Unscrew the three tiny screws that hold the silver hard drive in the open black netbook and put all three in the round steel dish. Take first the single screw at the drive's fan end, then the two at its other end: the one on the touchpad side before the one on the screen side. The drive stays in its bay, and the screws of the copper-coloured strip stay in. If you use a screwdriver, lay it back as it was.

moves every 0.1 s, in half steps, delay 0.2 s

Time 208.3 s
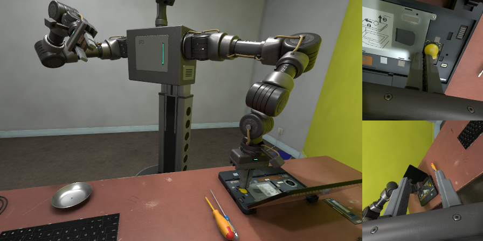C519 R427496389555546431437577502041e343496459 L557594363500600500403500475003e595488395

hold
hold
hold
L499500502
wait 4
L500496500
L500492500
L500490500
L502490501
L502490501
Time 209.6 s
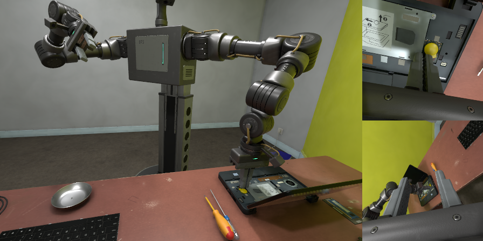C519 R427496389555547431437577502041e343496459 L557593363500600500403500475003e595487395

L500492500
hold
hold
L499496502
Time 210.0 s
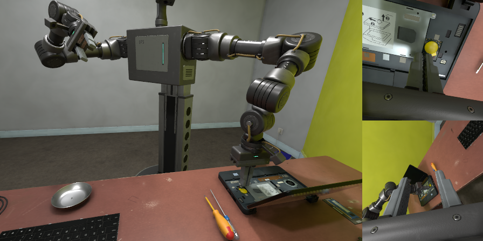C519 R427496389555546431437577502041e343496459 L558591363500600500403500475003e596487396

L499474506
L492450509497504501500
L464442507493508501500
L432452503488512500500
L402472490487514499500
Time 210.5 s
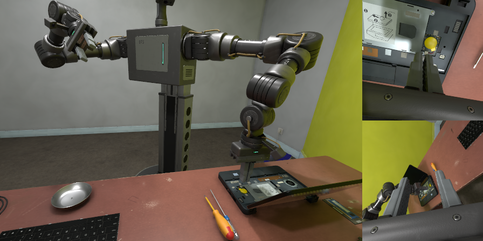C519 R427496389555547431437577502041e343496459 L557586364499600499403499476003e597485398

L391490486488514500500
L385498483488514500500
L385500483486514501500e421510432
L384500485486516501500
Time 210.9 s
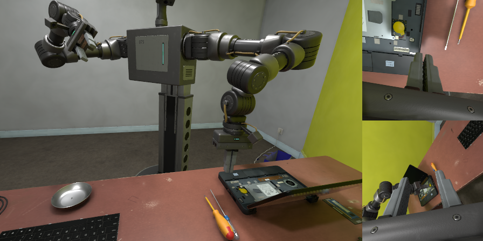C519 R427496389555546431437577502041e343496459 L540580363499600491401498485003e591486391

L385500483486516501500
L384500485486516501500
L385500483486514501500
L384498485487514502500
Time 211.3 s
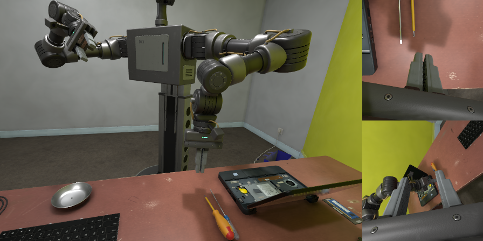C519 R427495389555546431437577502041e343496459 L517580360497598482400496496003e574488378

L384498485486516501500e395508458
L384498485486516501500e394504465
L385498483486514501500
L384498485486514501500
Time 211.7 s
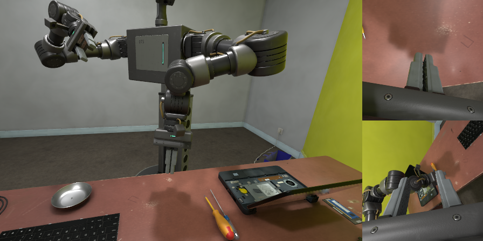C519 R427496389555547431437577502041e343496459 L494580357494596473400496507003e554491368

L384498485485516503500
L384498485485516503500
L384498485486516501500
L384498485486514501500
